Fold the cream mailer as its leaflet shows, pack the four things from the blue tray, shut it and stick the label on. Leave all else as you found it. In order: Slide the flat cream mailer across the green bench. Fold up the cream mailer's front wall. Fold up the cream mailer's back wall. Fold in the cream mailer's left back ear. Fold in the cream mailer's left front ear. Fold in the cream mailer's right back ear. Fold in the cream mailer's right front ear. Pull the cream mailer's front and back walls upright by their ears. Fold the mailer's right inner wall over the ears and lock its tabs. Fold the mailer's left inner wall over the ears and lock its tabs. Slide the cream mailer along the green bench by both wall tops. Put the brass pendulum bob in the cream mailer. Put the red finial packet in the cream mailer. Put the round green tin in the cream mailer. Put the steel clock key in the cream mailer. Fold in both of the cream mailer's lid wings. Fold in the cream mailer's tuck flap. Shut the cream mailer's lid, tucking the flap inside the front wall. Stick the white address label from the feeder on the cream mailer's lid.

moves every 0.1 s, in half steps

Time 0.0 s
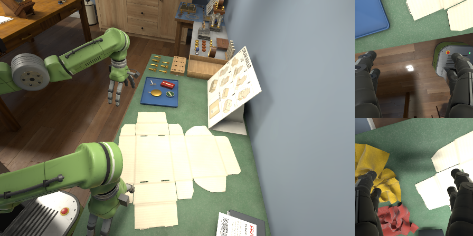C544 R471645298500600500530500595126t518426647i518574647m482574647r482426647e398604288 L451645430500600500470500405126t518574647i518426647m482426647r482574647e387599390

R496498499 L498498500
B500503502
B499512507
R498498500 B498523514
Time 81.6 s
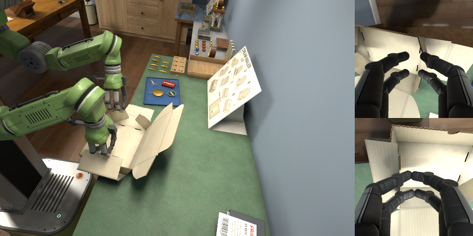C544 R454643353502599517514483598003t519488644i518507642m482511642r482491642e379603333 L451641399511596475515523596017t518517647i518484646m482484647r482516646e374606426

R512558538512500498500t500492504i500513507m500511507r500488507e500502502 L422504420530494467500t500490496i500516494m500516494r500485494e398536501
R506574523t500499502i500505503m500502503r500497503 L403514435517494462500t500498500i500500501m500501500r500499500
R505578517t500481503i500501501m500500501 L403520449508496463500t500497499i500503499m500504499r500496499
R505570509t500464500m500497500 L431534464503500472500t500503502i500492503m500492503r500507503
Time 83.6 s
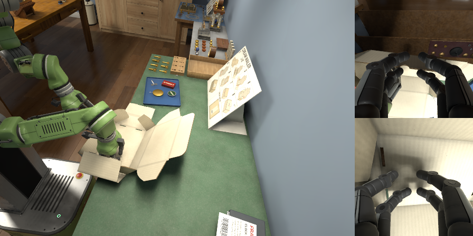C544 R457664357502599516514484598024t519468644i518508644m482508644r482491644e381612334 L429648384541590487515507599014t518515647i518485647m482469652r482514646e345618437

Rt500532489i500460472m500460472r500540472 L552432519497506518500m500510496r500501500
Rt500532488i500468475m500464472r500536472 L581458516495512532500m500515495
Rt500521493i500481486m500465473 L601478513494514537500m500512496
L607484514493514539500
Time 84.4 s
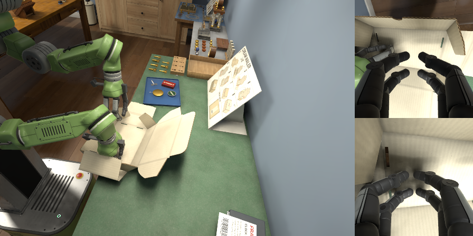C544 R457665358503598519513481597010t519485642i518511645m482513645r482490644e379612334 L455638388505597477524521595014t518515647i518485647m482484647r482515646e381602421

Rt500504499i500486492m500483491r500515492
Rt500517492i500464476m500463476r500533478 L500502500
Rt500522488i500462470m500461470r500537471
Rt500517492i500472479m500466475r500533475 L502502502
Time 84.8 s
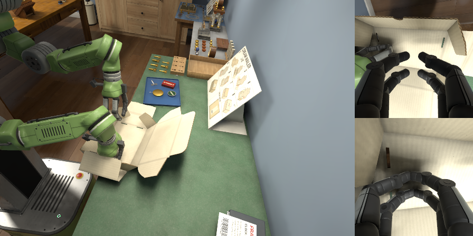C544 R456666358503598520513480597000t519490639i518499639m482505641r482495641e379613334 L455638388506597477524521595014t518515647i518485647m482484647r482515646e381603421

Rt500516493i500474481m500468477r500532477
Rt500515494i500474482m500468478r500532478 L500502502
Ri500475482m500469479
Rr500531479
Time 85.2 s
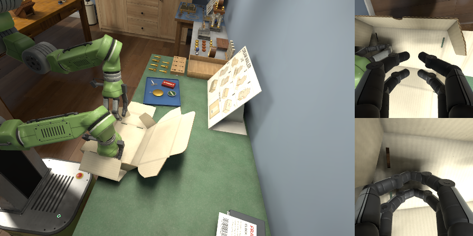C544 R456666358503598520513480597000t519490639i518500640m482505642r482495642e379613334 L455639388506597477524521595014t518515647i518485647m482484647r482515646e381603421

Rt500514495i500476484m500470480r500530481 L499500504
R495508505t500513495i500477485m500471481r500529481 L503502533487500506500
R495500507i500478485m500472482r500527482 L506506572470502511500
R498490512t500512496i500480487m500474484r500525484 L511508593460502511500
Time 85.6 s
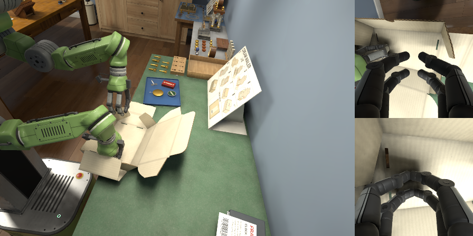C544 R456666359502598520513480597000t519489641i518499640m482505642r482495642e379613334 L456640397500593464523535591014t518515647i518485647m482485647r482515646e382603424

R500478514t500511496i500482489m500476486r500524486 L508506597460504511500
R500474524509506497500t500508498i500488493m500481490r500518490 L500510595463504512500e527490545
R500480536517514497500t500501501i500502500m500496498r500503498 L491518592465502512500e529492545
R501496533515514496500t500495504i500515505m500509503r500490503 L482530584469502515500
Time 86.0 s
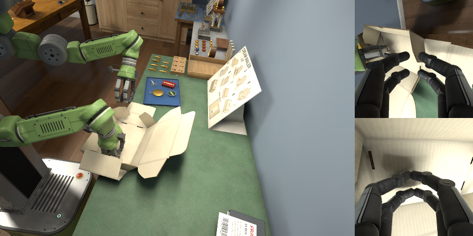C544 R457661365506596527519472594000t519489643i518503642m482506643r482494643e378611334 L456642417491579439520561576014t518515647i518485647m482485647r482515646e386600434

R503514521511510498500t500493504i500516505m500512504r500488504 L473538577473504514500
R500528510i500513504 L472546556480504511500e521492534
R499530504e500518500 L476550533486502510500
R496526499e500514500 L485550506493502505500e507518507
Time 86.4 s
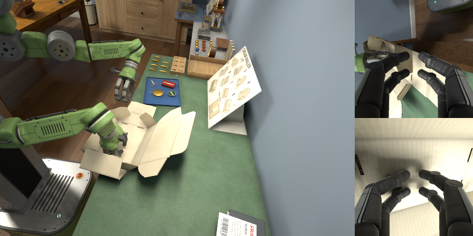C544 R458665367508595530522469593013t519488644i518517646m482517647r482487645e378613334 L450652427483568428516574566014t518515647i518485647m482485647r482515646e391599441

Rt500495502e498508500 L492548485e501522496
Rt500492504r500494502e496502499 L500540476502500500500e497520491
R496520501t500491504r500493503 L504534474
Rt500489505r500492503 L514522468504500499500
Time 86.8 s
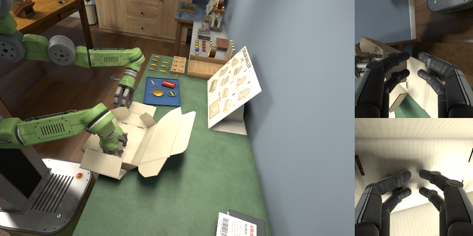C544 R458665367508595530522469593013t519488644i518517646m482517647r482487644e378613334 L450661422483568429516574566014t518515647i518485647m482485647r482515646e391604440

Rt499488505r500491504 L526510456509500497500
Rt499487505r500490504 L537504449513498496500
Rt499487505r500490504 L543502446513498496500
Rt499486506r500489504 L545500447513500496500
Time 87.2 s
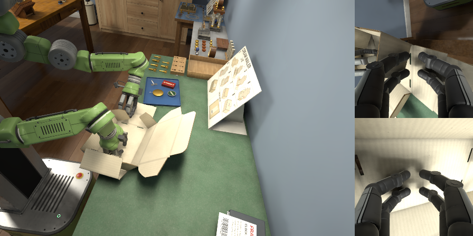C544 R458664367508595530522469593015t519487645i518517646m482517647r482486645e378612335 L459662412484574435518567572014t518515647i518485647m482485647r482515646e394606436

Rt499485506 L543500446515500496500
Rt499485505r500489504 L525500449515498496500
Rt499484505r500489503 L502500454515498496500
Rr500488503 L484500461528500492500
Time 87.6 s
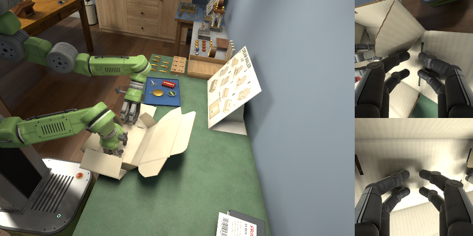C544 R458664368507595530522469593016t519486646i518517646m482517647r482485646e378612335 L462662402486582444519557580013t518515647i518485646m482485647r482515646e395606431

Rt499483505 L477502468547500488500
Rr500488503 L474502475551500488500
Rt499483505r500488503 L473502479542498489500
Rt499482505r500487503 L482502487528500492500
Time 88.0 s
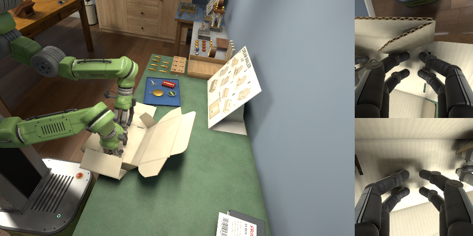C544 R458664368507595530522469593016t518485646i518517646m482517647r482484646e378612335 L457663397495597474523526594013t518515647i518485646m482485647r482515646e385608424

hold
hold
Rt499482505
hold
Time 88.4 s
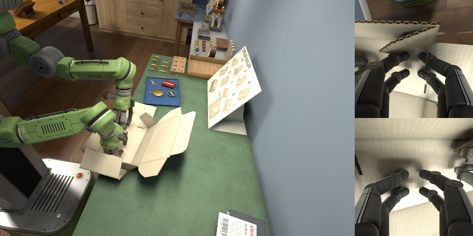C544 R458664368507595530522469593017t518484646i518517646m482517647r482483646e378612335 L456663397495597477523524594013t518515647i518485646m482485647r482515646e384609423

Rr500487504 L502500498
L516498487498500502500
L533494473493500503500
L542492467491500503500
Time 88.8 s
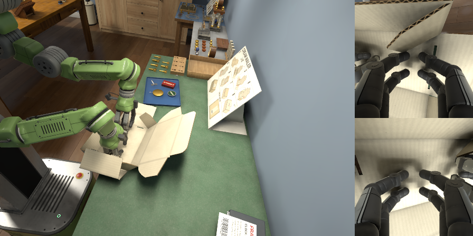C544 R458664368508595530522469593017t518484646i518517646m482517647r482483647e378612335 L461662394494596474523527594013t518515647i518485646m482485647r482515646e388607422

L540492468492500501500
L530494477
Rr500487503 L521496485496498499500
R493516491 L512496492
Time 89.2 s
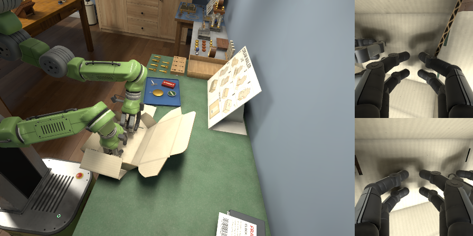C544 R458664368508595530522469593017t518484646i518517646m482517647r482483647e378612335 L467661389493595470522531593014t518515647i518485646m482485647r482515646e395605421

R492502488t499481504i500502500m500502500r500485503 L504496499500500500500
R491482480496500501500t500480503i500503500m500503500r500484503 L496498497
R489464472494500501500t500484502i500502500m500502500r500489502e499494496 L489500490500500500500e496498499
R489450470492500501500t500492500i500504500m500504500r500497499 L479504482496500499500e486506498
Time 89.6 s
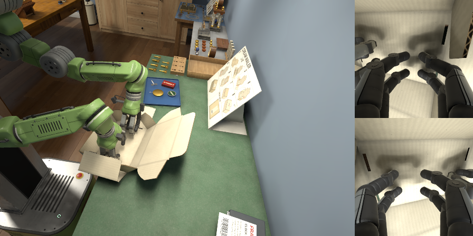C544 R457658363507596527523472593039t518465649i518520647m482520647r482468650e377611334 L466661388493595470522531592014t518515647i518485646m482485647r482515646e395605420

R491446472492500501500t500508498r500507498 L471510479494500501500e480514499
R493464483494500501500t501512498r500508498 L476522484
Rt501511498r500507498 L489532492
Rt500505499 L496524497
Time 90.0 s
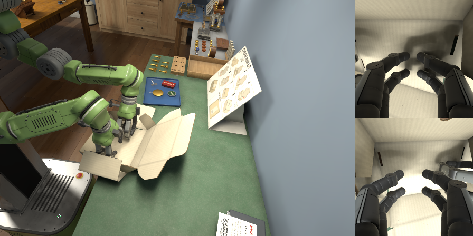C544 R456652361506597524523476594031t519476647i518523647m482523647r482476647e377608334 L463664385493594467522533592010t519511645i518485647m482485647r482513645e392608420

Lt500504501
L496514497498500502500t500506502r500503502
Lt500507503
Lt500508504r500504503
Lt500509504r500505503
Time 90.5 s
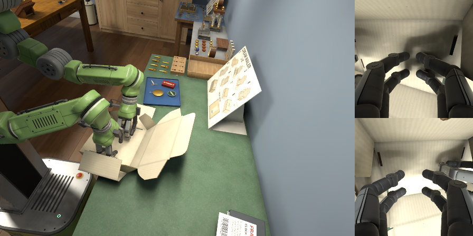C544 R456652361506597523523476594030t518477647i518523647m482523647r482477646e378608334 L463664386493594467522534591009t519511645i518485647m482485647r482512645e392608421

Lt499510504r500506503
R500500498 Lt499510504
R499498496 Lt499511504r500506503
R499498496 Lt499512504r500507503
hold
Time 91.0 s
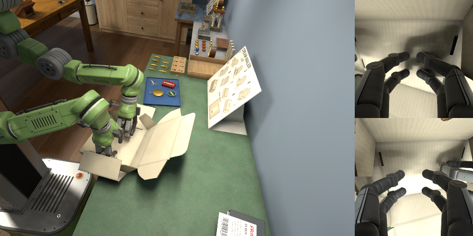C544 R455652360506597523523476594030t518477647i518523647m482523647r482477646e378608334 L463664385493594467522534591010t519512645i518485647m482485647r482513646e392608420

Lt499513504r500507503
Lr500507503
R501500496i500501500m500501500 Lt499514505r500508503
R499496482496500501500 Lt499514505
R497490467489498504500t500499500r500499500 Lt499515505
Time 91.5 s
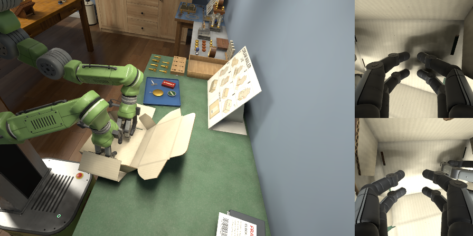C544 R455652358506597522523477595031t518477647i518523647m482523647r482477646e378607333 L463664385493594467522534591011t519513646i518485646m482485647r482514646e392608420

R496488463487498504500 Lr500508503
R496488463487500504500 Lt499515505
R496492461487500508500
R498492461488500510500 Lt499516505
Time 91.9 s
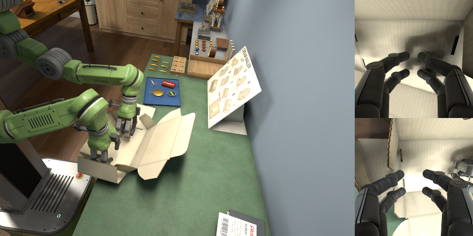C544 R454649350502599513523487596032t518476647i518524647m482524647r482476647e379605333 L463664385493594467522534591012t519514646i518485647m482485647r482515647e392608420

R498494461488500512500
R498494465488498512500
R499496480490498509500 Lt499516504
hold
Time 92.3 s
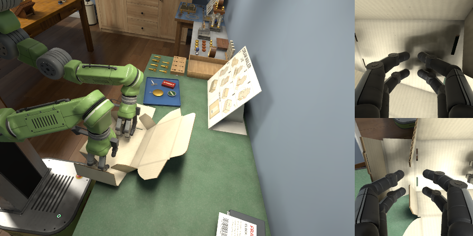C544 R453648343494600505523496597032t518476647i518524647m482524647r482476646e382601332 L463664385492594467522534591012t519514646i518485647m482485647r482515647e392608420

Lr500508502
hold
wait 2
R502502502
Lt498515504
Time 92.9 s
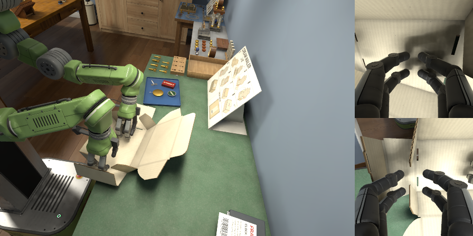C544 R454648343494600505523497597032t518476647i518524647m482524647r482476646e383601332 L463664385492594467522534591013t519514646i518485647m482485647r482515646e392608420

hold
hold
R515508494505494505500
R530516489511488510500 Lr500508503
R537520486510484512500 Lr500507503
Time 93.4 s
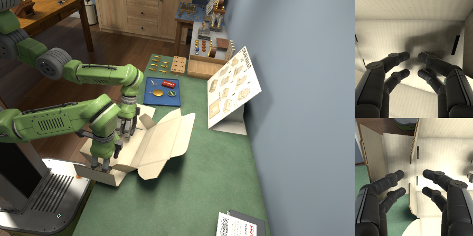C544 R456650342490599508519494598032t518476647i518524647m482524647r482476646e388600331 L462664385493594467522534591013t518514646i518485647m482485647r482515646e392608420

R535522488511484510500
R532524491511484510500
R531526495511484510500 Lt499515505
R531526495511486510500
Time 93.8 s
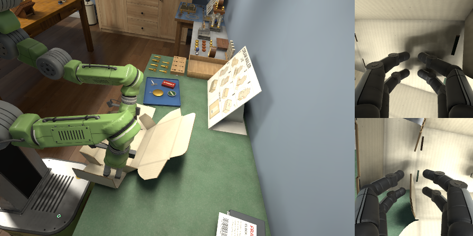C544 R463655340479597514507487599032t518476647i518524647m482524647r482476646e400598330 L462664385493594467522534591013t518514646i518485647m482485647r482515646e392608420

R529524497511486508500t500504500i500497500m500496500r500503500
R518514499507492505500t500506500i500495500m500494500r500505500
R506504499502496500500t500506500i500495500 Lt499515504r500508503
Rt500506500i500495500m500494500r500505500
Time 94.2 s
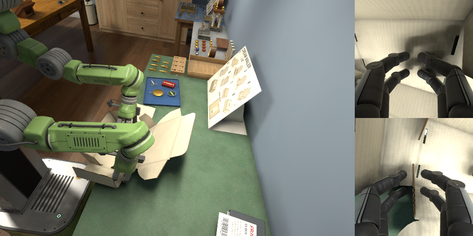C544 R467658339474595518501482598022t518481647i518520647m482519647r482480646e407596329 L463664385492594467522534591012t518514646i518485647m482485647r482515646e392608420

Rt500506500i500495500m500494500r500505500
Rt500506500i500495500m500494500r500505500 Lt500514504
R500502500t500506500i500495500m500494500r500505500
Rt500506500i500495500m500494500r500505500e500508500
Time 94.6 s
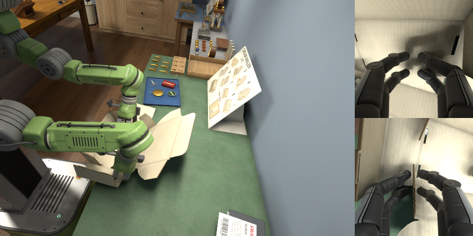C544 R467658339474595517501482598009t518489647i518514647m482512647r482485647e406596329 L463664385493594467522534591013t518514646i518485647m482485647r482515647e392608420

Rt500506500i500495500m500494500r500505500
Rt500505500i500495500m500494500r500505500
Rt500501499i500495500m500499499r500505500 Lr500509503
Ri500499500r500505500
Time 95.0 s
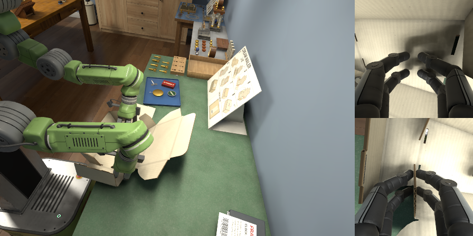C544 R467658339474595517501482598000t518493648i518510647m482509648r482491647e406597329 L463664385493594467522534591012t518514646i518485647m482485647r482515646e392608420

Rt500504498i500497498m500495498r500501499
Rt500509497i500492496m500488496r500506497
Rt500512495i500485493m500483493r500512494
Rt500513494i500482492m500480491r500515493
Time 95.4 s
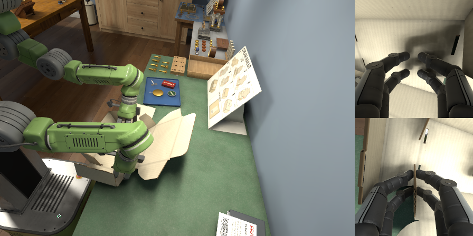C544 R467658339474595517501482598000t518495647i518509647m482508647r482493646e406597329 L463664385493594467522534591012t518514646i518485647m482485647r482515646e392608420

R500500500498502498500
R493502505490508484500
R484506510483514469500
R478508512481518458500
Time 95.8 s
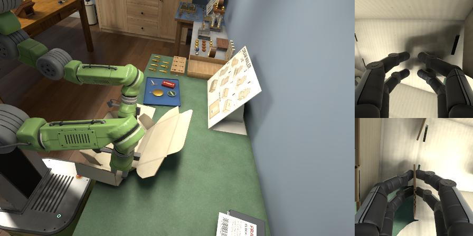C544 R466659340487598512504488599000t518495647i518508646m482507647r482493646e398603330 L463664385493594467522534591012t518514646i518485647m482485647r482515646e392608420

R478512512480520452500 Lr500510503
R480514513482520452500
R482514511483520455500
R486514510488518462500
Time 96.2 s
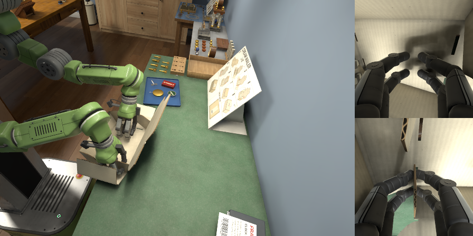C544 R463661342522598498517498599000t518495647i518508647m482507647r482493646e375617333 L463664385493594466522534591013t518514646i518485647m482485647r482515647e392608420

R488512508491514468500
R493512505495508481500 Lt499513505
R498512502
R498514500500502500500
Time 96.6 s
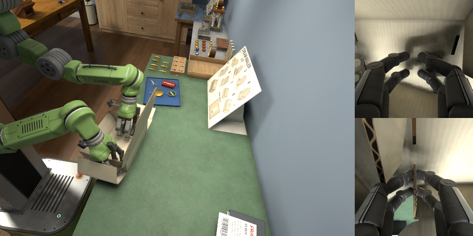C544 R462663343536593492523499597000t518495647i518508647m482507647r482493646e366621333 L463664385493594467522534591013t518514646i518485647m482485647r482515647e392608420

R498516500
R500518500
Lt500513504
R498516498
